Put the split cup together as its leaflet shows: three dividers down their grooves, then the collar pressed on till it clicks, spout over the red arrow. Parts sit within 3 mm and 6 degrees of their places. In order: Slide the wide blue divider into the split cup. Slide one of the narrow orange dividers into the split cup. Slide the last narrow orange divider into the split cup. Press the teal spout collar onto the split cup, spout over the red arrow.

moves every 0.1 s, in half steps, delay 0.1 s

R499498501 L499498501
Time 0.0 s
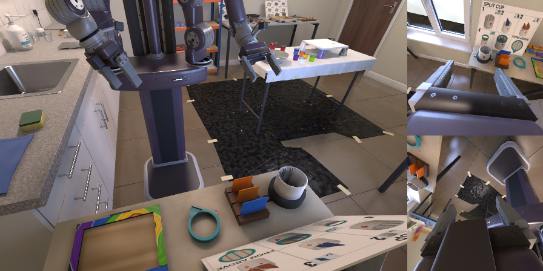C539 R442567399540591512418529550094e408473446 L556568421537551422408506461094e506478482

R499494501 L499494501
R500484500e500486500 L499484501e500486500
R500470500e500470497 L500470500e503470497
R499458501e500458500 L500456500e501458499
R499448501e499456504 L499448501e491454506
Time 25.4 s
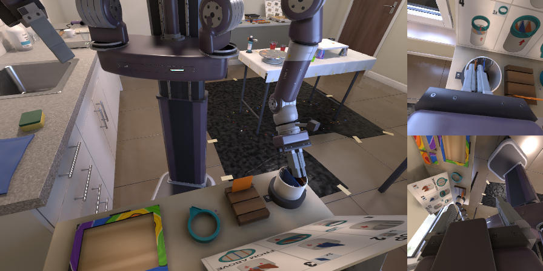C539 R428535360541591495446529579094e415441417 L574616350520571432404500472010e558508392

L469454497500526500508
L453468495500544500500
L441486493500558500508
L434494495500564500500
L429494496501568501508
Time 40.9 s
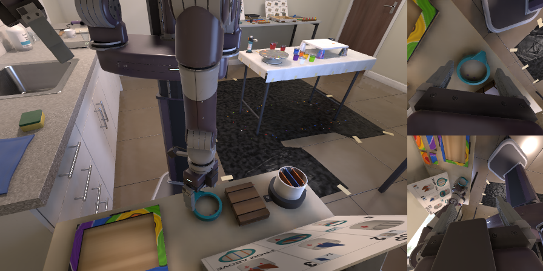C539 R428535360541591495446529579094e415440417 L499629342500600500561500579093e499502342

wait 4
L500516503
L499532501
L503540500
L507536496
L516524490
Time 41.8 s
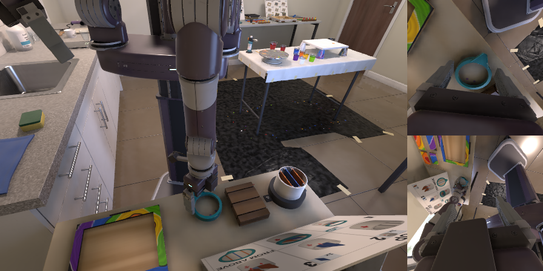C539 R428535360541591495446529579094e415440417 L500635342500600500561500579093e499508341

L521512485
L520502486
L514500492
L507498496
hold
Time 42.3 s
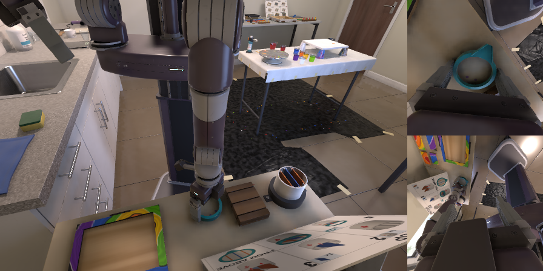C539 R428535360541591495446529579094e415440417 L504639339500600500561500579093e504512340

hold
hold
hold
L500498503500500500460
L500498503500500500460
L500498503500500500460
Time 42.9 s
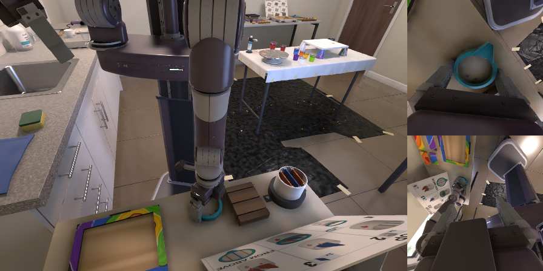C539 R428535360541591495446529579094e415440417 L504639338500600500561500579091e504512340

L500498500500500500490
L500498500500500500490
L500500503500500500490
L500500503
hold
hold
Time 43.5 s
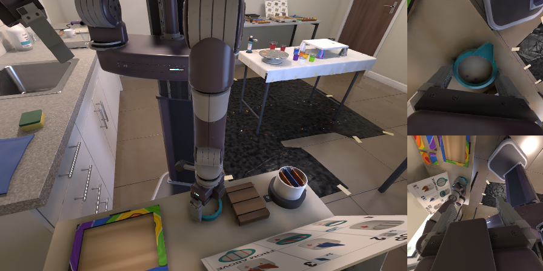C539 R428535360541591495446529579094e415440417 L504639338500600500561500579091e504512340

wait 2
L501486501
L501468501
L504446501
L513430504500502500500
L537428509500508500500
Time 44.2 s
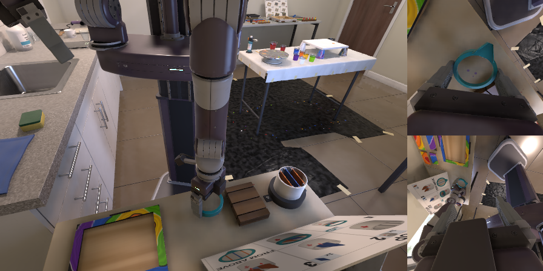C539 R428535360541591495446529579094e415440417 L505631338500600500561500579091e505506340

L562436515500514500500
L583446517501516499500
L594454520501518499500
L601462522501518499500
L604472522501516499500
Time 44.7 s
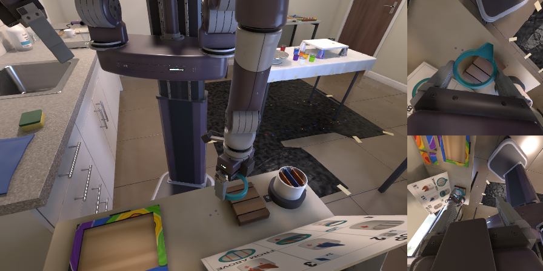C539 R428535360541591495446529579094e415440417 L523616342499600500571501570091e521490345

L604480522501516499500
L606486523501516499500
L607494522500516497500
L607500519500516497500
L602504516501516499500
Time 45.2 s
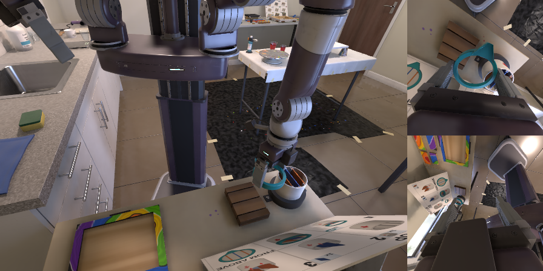C539 R428535360541591495446529579094e415440417 L551613348500600500581500559091e545486353

L590506513500514500500
L566504508500512500500
L542502506
L520500506
L506498503499502499500
